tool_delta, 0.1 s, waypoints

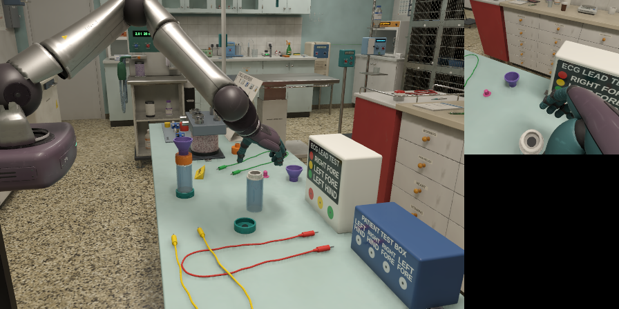R 67 327 978, -17 86 48, 95 0 32, 78, tips 15 0 125, 21 93 125, 4 94 125, -12 94 122, -27 95 107. Base. Camera 486, 0 31 95, 100 0 0

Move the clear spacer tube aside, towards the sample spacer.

R493500531499500501501t500500500i500500500r500500500l500500501 B500500500
